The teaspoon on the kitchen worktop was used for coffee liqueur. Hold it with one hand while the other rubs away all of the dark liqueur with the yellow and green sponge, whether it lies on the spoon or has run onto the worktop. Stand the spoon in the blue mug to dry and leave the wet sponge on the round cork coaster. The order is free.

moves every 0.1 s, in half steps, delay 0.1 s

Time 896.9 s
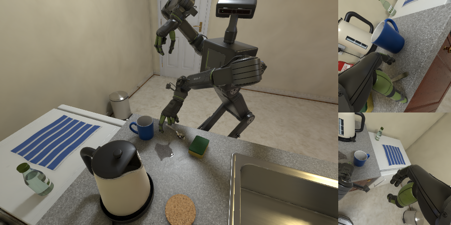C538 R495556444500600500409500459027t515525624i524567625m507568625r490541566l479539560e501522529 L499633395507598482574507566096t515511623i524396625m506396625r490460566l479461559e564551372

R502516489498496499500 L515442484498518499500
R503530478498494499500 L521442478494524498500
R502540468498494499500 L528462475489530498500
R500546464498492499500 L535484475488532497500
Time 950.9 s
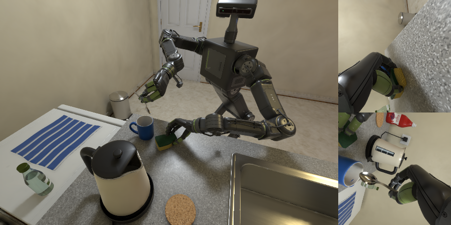C538 R470583382412541477525499403005t515535624i524554626m506557625r490542557l478542552e497552491 L502633374432570478533503406036t513484625i521433626m504433626r487441622l473440609e613610365

L545500453
L546500430
L535500432
L521500447
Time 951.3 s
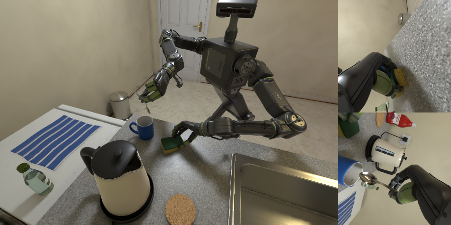C538 R471583382412541477525499403005t515535624i524554626m506557625r490542557l478542552e497552491 L510633366432570479533504406035t513483625i521432626m504433626r487441622l473440609e621605364

L511498454
L507492452498496499500
R501498503 L504482446498492499500
L502474442500488500500
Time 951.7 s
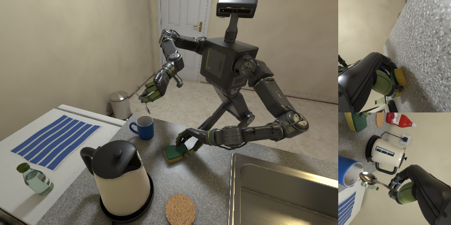C538 R471583382412541477525499403005t515535624i524554626m506557625r490542557l478542552e497552491 L513632353433570478534503406035t514483625i521432626m504433626r487441622l473440609e621604364

L498466441500488500500
L496462445500486500500
L495466453500488500500
L494474465498490499500
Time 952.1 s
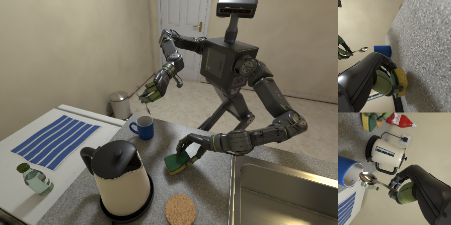C538 R471583382412541477525500403005t515535624i524554626m506557625r490542557l478542552e497552491 L513625340435571472543504410035t514483625i521432626m504433626r487441622l473440609e617602362

L498484482
L501492496
hold
hold
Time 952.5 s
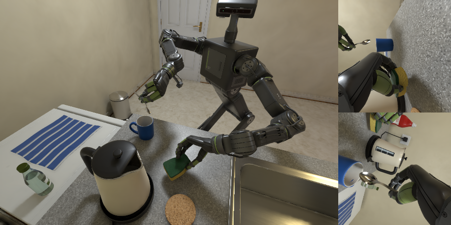C538 R471583382412541477525499403005t515535624i524554626m506557625r490542557l478542552e497552491 L512623336436571469546503411035t514483625i521432626m504434626r487441622l473440609e616602362

R497512501 L500498493499492502500
R492526497 L499500480499482502500
R491534496e498532489 L497500472498476503500
R491534499e494540491 L496500466497472505500
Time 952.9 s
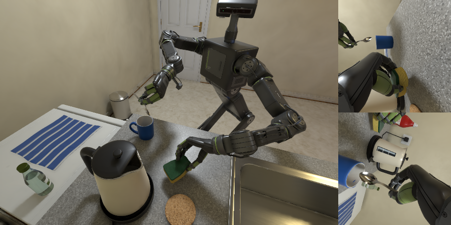C538 R470586382412541477525500403005t515535624i524554626m506557625r490542557l478542552e497554491 L512623333438570465552503414035t514483625i521432626m504434626r487441622l473440609e616602362

R494536501e495536492 L496500462497470505500
R498536503e498528492 L495502461497468505500
R501536503e500526488 L493502460496466502500
R502534504e500526488 L493502460496466502500
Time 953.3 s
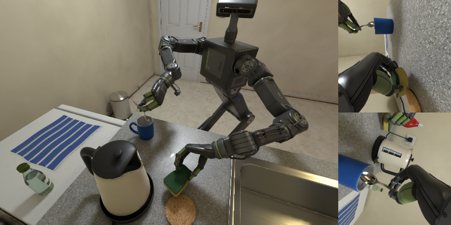C538 R468595381412541477525500403005t515535624i524554626m506557625r490542557l478542552e496561490 L511624324445568451569504428035t514483625i521432626m504434626r487441622l473440609e618601362

R502536504 L494500458497468505500
R502536504 L495502461497470505500
R501534503e500534493 L494510458495474504500
R501530503e499544494 L494520458496482502500
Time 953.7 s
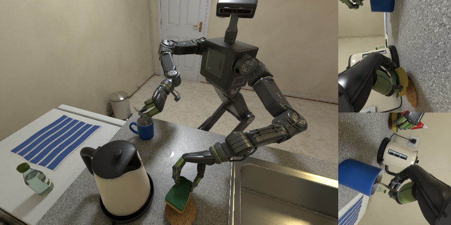C538 R468603381412541477525500403005t515535624i524554626m506557625r490542557l478542552e495567489 L510625314457565438585505447035t514483625i521432626m504434626r487441622l473440609e616601362

R501526503e501538496 L497524465499492502500e476514501
R502522504e502526494 L498520475
R502508504 L500508488
hold
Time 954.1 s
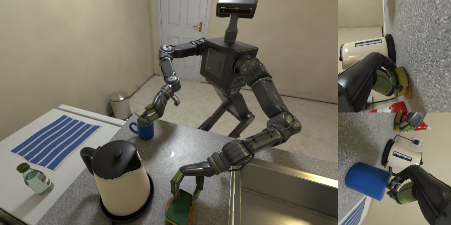C538 R468610381412541477525499403005t515535624i524554626m506557625r490542557l478542552e494574489 L508630304461564433589506454035t514483625i521432626m504434626r487441622l473440609e612604362

hold
R501498503 L502500501
hold
hold
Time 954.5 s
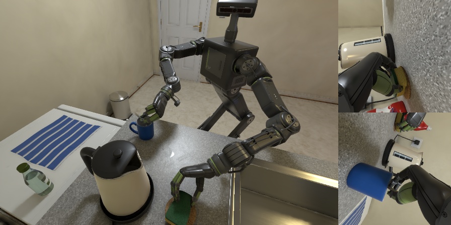C538 R468610381412541477525499403005t515535624i524554626m506557625r490542557l478542552e494574489 L509630304462564433589505454035t514483625i521432626m504433626r487441622l473440609e612604362

L501498503t501492499i500503500m500503500
Lt501498500i500496501m500496501r500491502l499492502
Lt501509500i500483501m500482501r500479502l498480502
Lt501517499i500476499m500481499r500468500l498471499
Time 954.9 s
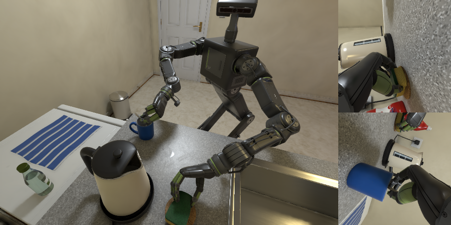C538 R468610381412541477525499403005t515535624i524554626m506557625r490542557l478542552e494574489 L509630304462564433589505454038t514484625i521430627m504431627r487440622l472438610e612604362

Lt501515499i499479498m501479498r500475499l499476497
Lt501511499m501485498r500484498l502487496
Lt501504500i500496500m500492499r500493499l502493497
Lm500499500
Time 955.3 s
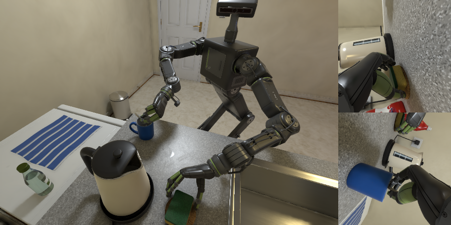C538 R468610381412541477525500403005t515535624i524554626m506557625r490542557l478542552e494574489 L509631304462564434589505454080t515501625i521405625m504406626r487408622l471409609e612604362

Lt500499500i500501500m500501500
hold
hold
hold
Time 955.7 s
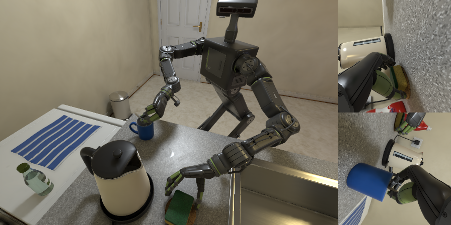C538 R468610381412541477525499403005t515535624i524554626m506557625r490542557l478542552e494574489 L509631304462564433589505454081t515501625i521405626m504405625r487405622l473407608e612604362

L502494504
L508474513
L516450523
L525432535
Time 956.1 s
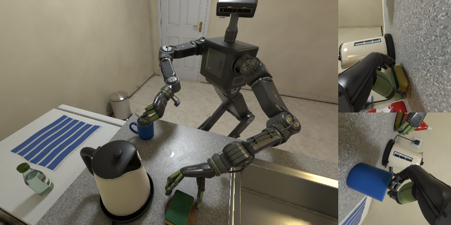C538 R468610381412541477525500403005t515535624i524554626m506557625r490542557l478542552e494574489 L510627306462564433589505454081t515501625i521405625m504405625r487405622l473407608e615601362

L531426544
L536426547500498500500
L538434548
L531446544
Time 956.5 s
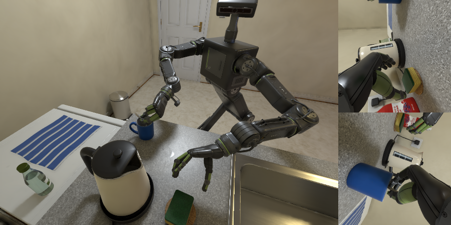C538 R468610381412541477525499403005t515535624i524554626m506557625r490542557l478542552e494574489 L516612315462564433589505455081t515501625i521405625m504405625r487405622l473407608e627588361

L523458534
L511476519
L505490508
hold
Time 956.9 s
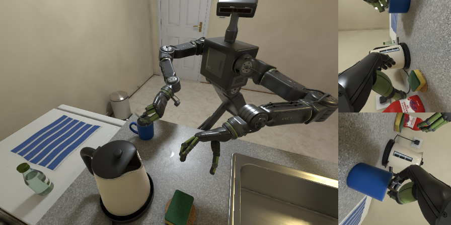C538 R468610381412541477525499403005t515535624i524554626m506557625r490542557l478542552e494574489 L520605321462564433589505455081t515501625i521405625m504405625r487405622l473407608e631579361

hold
Rt501507498i499496499m500497499
Rt500502500i500499500m500499500
Rt500499500i500501500m500501500
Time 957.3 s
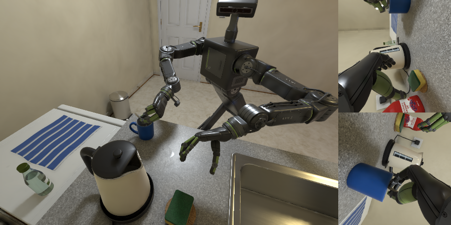C538 R468610381412541477525500403006t515535624i524555626m506557625r490542557l478542552e494574489 L520606320462564433589505455081t515501625i521405625m504405625r487405622l473407608e631579361

Rt500497500i500503500m500503500
Rt500495500i500505500m500505500
hold
Rt500499500i500505500r500500502l500499501
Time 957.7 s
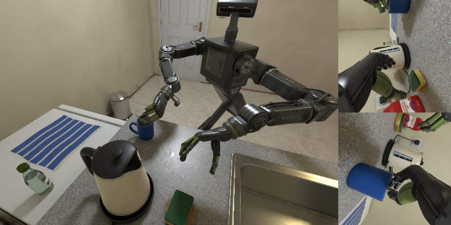C538 R468610381412541477525499403014t515531625i524559626m506561625r490542557l478542552e494574489 L520606320462564433589505455081t515501625i521405625m504405625r487405622l473407608e631579361

Rr500500504l501498505
Rr500499503l500499504
Rr500497504l500499502
Rr500498504l500500502
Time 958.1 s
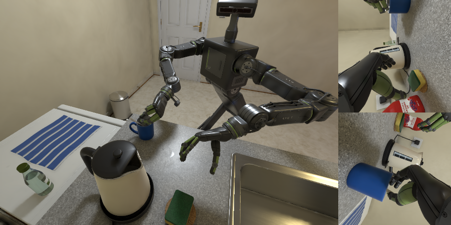C538 R468610381412541477525499403017t515531625i524563626m506562626r490542561l478540555e494574489 L520606320462564433589505455081t515501625i521405625m504405625r487405622l473407608e631579361

Rr500498503
Rr500500502
Rr500500502l501500502
R504496505
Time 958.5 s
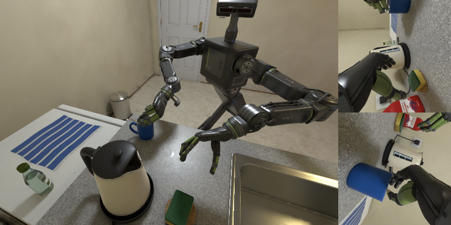C538 R468610381412541477525499403017t515531625i524563626m506562626r490539564l478540557e494574489 L520606320462564433589505455081t515501625i521405625m504405625r487405622l473407608e631579361

R519482508r500501501
R534466510l500499501
R551454514
R560448518
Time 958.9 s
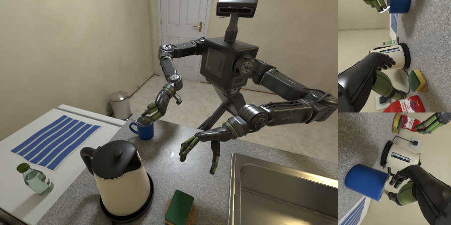C538 R472607382412541477525499403017t515531625i524563626m506562626r490540566l479540559e494572490 L520606320462564433589505455081t515501625i521405625m504405625r487405622l473407608e631579361

R565448518
R560452518
R552458515
R540468512
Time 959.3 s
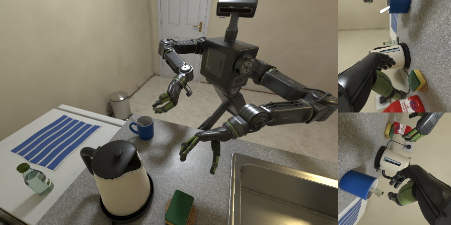C538 R485596385412541477525499403017t515531625i524563626m506562626r490540566l478539559e495564490 L520606320462564433589505455081t515501625i521405625m504405625r487405622l473407608e631579361

R522482507
R507492504
hold
hold
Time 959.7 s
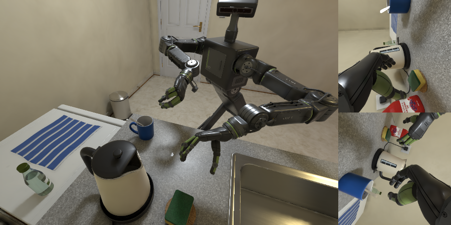C538 R490592386412541477525500403017t515531625i524563626m506562626r490540566l478539559e496561490 L520606320462564433589505455081t515501625i521405625m504405625r487405622l473407608e631579361

hold
hold
hold
hold
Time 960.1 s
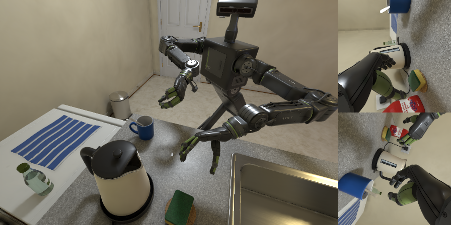C538 R490592386412541477525500403017t515531625i524563626m506562626r490540566l478539559e496561490 L520606320462564433589505455081t515501625i521405625m504405625r487405622l473407608e631579361

hold
hold
hold
hold
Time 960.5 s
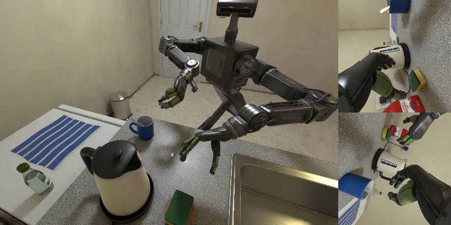C538 R490592386412541477525500403017t515531625i524563626m506562626r490540566l478539559e496561490 L520606320462564433589505455081t515501625i521405625m504405625r487405622l473407608e631579361

hold
hold
hold
hold
